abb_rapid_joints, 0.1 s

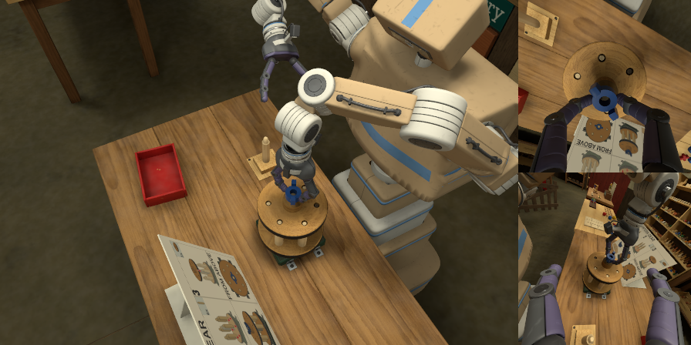R joints 157 58 -130 132 -6 21 -172, 336 -84 331, 21 90 -38, 95 -9 31, 126, tips 0 -74 146, 0 74 147. L joints 141 -6 -124 71 -71 57 99, 423 89 211, -1 0 -100, -46 89 0, 31, tips 0 24 146, 0 -23 146. Torso joints 384. Base. Camera 719 543 1044, -25 -53 -81, -89 45 -2
T_ROB_R: MoveAbsJ [156.8,57.8,-130.3,132.1,-6.3,21.5,-172.1], vmax, fine, tool0;
T_ROB_R: g_MoveTo 126.1;
T_ROB_R: Set_thumb [0.0,-74.4,146.1];
T_ROB_R: Set_index [0.0,73.6,146.7];
T_ROB_L: MoveAbsJ [141.3,-5.9,-124.4,71.1,-70.7,57.3,99.1], vmax, fine, tool0;
T_ROB_L: g_MoveTo 31.1;
T_ROB_L: Set_thumb [0.0,24.3,145.6];
T_ROB_L: Set_index [0.0,-23.4,145.9];
Set_torso [384.2];
Set_base [0.0,0.0,0.0];

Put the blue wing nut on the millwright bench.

T_ROB_R: MoveAbsJ [156.7,57.9,-130.3,132.2,-6.3,21.4,-172.2], vmax, fine, tool0;
T_ROB_L: MoveAbsJ [141.3,-6.1,-123.9,70.2,-72.2,57.5,125.7], vmax, fine, tool0;
T_ROB_L: g_MoveTo 16.2;
T_ROB_L: Set_thumb [0.0,0.7,136.3];
T_ROB_L: Set_index [0.0,8.5,131.9];
